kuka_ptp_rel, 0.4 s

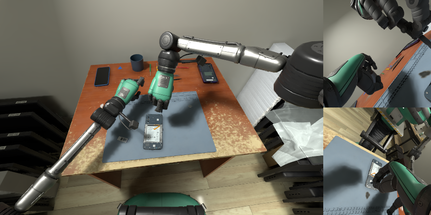R joints 93 17 -95 71 120 -91 -118, 465 -6 847, 8 9 -99, -98 21 -6, 0, tips 13 38 125, 21 48 122, 4 54 123, -9 33 67, -19 34 62. L joints 13 29 -27 104 -3 -8 23, 582 95 824, 73 -26 -63, -52 38 -76, 10, tips 17 -29 107, 18 -65 108, 6 -43 74, -10 -40 66, -21 -40 60. Torso joints 217. Base. Head 0 44. Camera 149 0 1257, 60 0 -80, 0 -100 0

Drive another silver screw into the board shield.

R: PTP_REL {A1 -0.04, A2 0.34, A3 0.11, A4 0.48, A5 -0.13, A6 0.62, A7 0.91}
R: GRIP(0.4)
L: GRIP(10.3)
